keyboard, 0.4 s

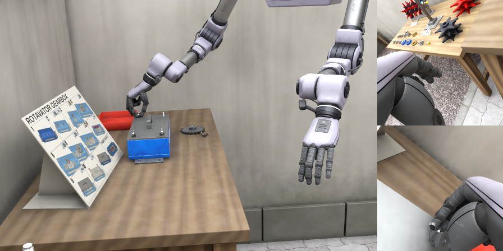R -229 451 1680, 0 100 0, -100 0 -3, 5, tips 16 35 122, 21 52 124, 5 56 125, -11 40 64, -27 38 58. L 299 452 1035, 0 100 0, 55 0 83, 96, tips 15 12 123, 26 -105 124, 5 -106 125, -16 -106 122, -40 -102 103. Base. Camera 1369, -2 29 96, 100 5 0

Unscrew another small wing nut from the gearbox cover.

R> q5 x5 thumb 1 8 -7 index -1 -6 -4 middle 0 -6 -4 ring 0 0 -3 little 0 0 -2
